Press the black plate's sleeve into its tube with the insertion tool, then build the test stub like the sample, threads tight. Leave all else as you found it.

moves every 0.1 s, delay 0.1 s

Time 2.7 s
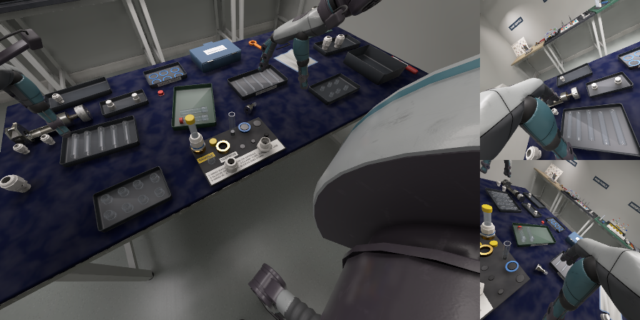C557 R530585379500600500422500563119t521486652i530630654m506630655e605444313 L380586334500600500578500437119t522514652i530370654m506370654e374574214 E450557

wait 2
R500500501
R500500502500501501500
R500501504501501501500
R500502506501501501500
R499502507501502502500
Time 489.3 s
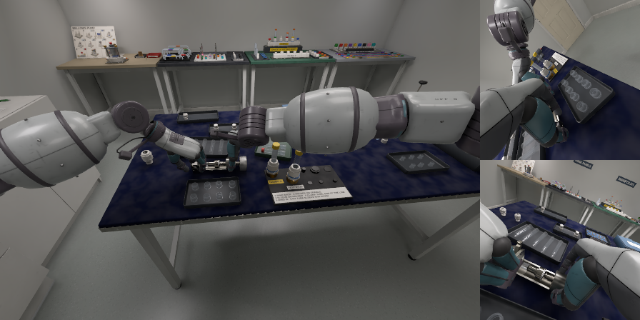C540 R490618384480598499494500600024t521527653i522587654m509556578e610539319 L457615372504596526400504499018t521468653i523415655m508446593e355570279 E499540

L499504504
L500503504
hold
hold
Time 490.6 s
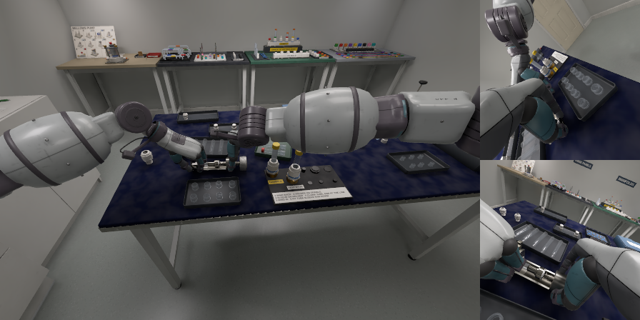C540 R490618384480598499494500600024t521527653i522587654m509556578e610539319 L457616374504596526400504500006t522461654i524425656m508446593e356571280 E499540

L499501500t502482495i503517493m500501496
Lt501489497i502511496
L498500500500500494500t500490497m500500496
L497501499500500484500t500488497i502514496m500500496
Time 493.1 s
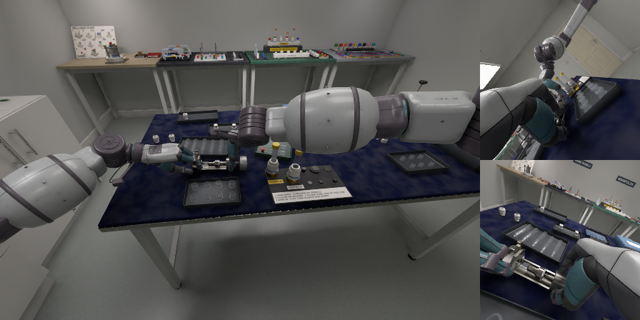C540 R490618384480598499494500600024t521527653i522587654m509556578e610539319 L456617374557577529419559501014t521467653i523418655m509446587e354592263 E499540

L502497500499500522500m500500503
L503496500499500526500t500499500
L503497499499500527500m500500503
L504497500499500527500m500499503e508467528
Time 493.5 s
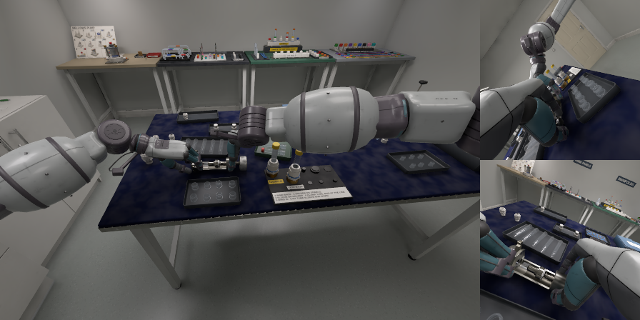C540 R490618384480598499494500600024t521527653i522587654m509556578e610539319 L456617374534590527406535500013t521466653i523418655m509446590e353580270 E499540

L504498501499500523500e510473526
L502498501499500513500
hold
hold
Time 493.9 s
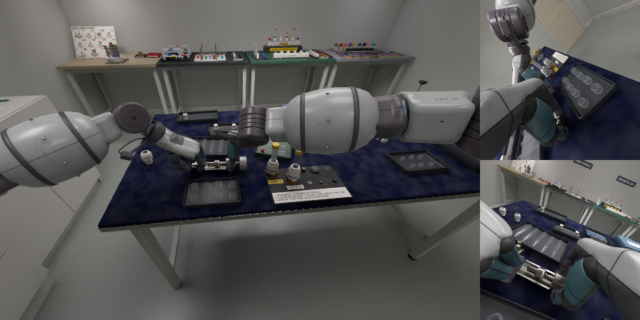C540 R490618384480598499494500600024t521527653i522587654m509556578e610539319 L457616374505596526400506499013t522465653i523419655m509446593e355570280 E499540

L500501499500500500500
hold
L500500500
Lt500498500i500502500
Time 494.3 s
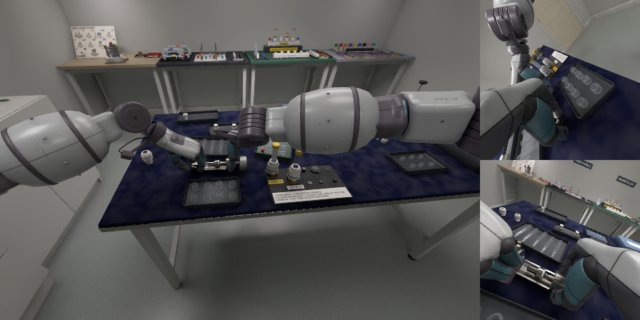C540 R490618384480598499494500600024t521527653i522587654m509556578e610539319 L457616374504597525400504499013t522465653i523419655m509445593e356569280 E499540

Lt500495500i500505500
hold
Lt500496500i500500499
Lt500496500i500499500
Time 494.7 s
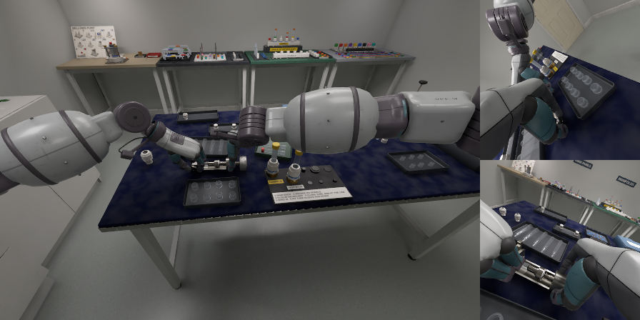C540 R490618384480598499494500600024t521527653i522587654m509556578e610539319 L457616374504597525400504499007t522461653i523421655m509445593e356569280 E499540

Lt500496500i500499500
L500500500t500496500
Lt500496500
Lt499500500i500502500
